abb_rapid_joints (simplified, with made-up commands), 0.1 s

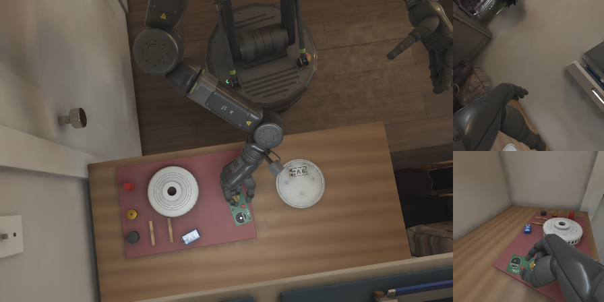R joints 51 35 -76 78 7 -82 160, 597 -322 866, 67 -1 -74, -1 -100 0, 9, tips 15 30 125, 16 64 126, 6 44 75, -10 40 66, -22 39 60. L joints 11 17 -27 137 -13 -58 118, 455 72 1161, 65 -76 -5, -76 -65 4, 96, tips 15 12 123, 21 -106 124, 4 -106 125, -13 -107 122, -28 -104 102. Torso joints 382. Base. Camera 576 -360 1826, -12 4 -99, 30 95 0
T_ROB_R: MoveAbsJ [51.3,35.4,-76.1,77.6,6.9,-81.8,159.6], v10, fine, tool0;
T_ROB_R: g_MoveTo 9.1;
T_ROB_R: Set_thumb [15.0,29.7,124.6];
T_ROB_R: Set_index [15.6,63.6,125.6];
T_ROB_R: Set_middle [6.1,44.0,74.6];
T_ROB_R: Set_ring [-9.9,40.1,66.1];
T_ROB_R: Set_little [-21.6,38.6,59.9];
T_ROB_L: MoveAbsJ [10.9,16.5,-27.2,137.2,-13.1,-58.0,118.1], v10, fine, tool0;
T_ROB_L: g_MoveTo 96.0;
T_ROB_L: Set_thumb [15.0,12.0,123.1];
T_ROB_L: Set_index [21.1,-105.7,124.2];
T_ROB_L: Set_middle [4.0,-106.2,125.3];
T_ROB_L: Set_ring [-12.6,-106.9,121.5];
T_ROB_L: Set_little [-28.2,-104.4,102.2];
Set_torso [382.1];
Set_base [0.0,0.0,0.0];

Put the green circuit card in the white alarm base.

T_ROB_R: MoveAbsJ [51.2,35.2,-76.1,77.2,6.8,-81.5,159.7], v20, fine, tool0;
T_ROB_R: g_MoveTo 9.0;
T_ROB_R: Set_thumb [15.5,29.2,124.4];
T_ROB_R: Set_index [15.2,63.3,125.2];
T_ROB_R: Set_middle [6.1,44.1,74.4];
T_ROB_R: Set_ring [-9.9,40.1,66.2];
T_ROB_R: Set_little [-21.4,38.5,60.0];
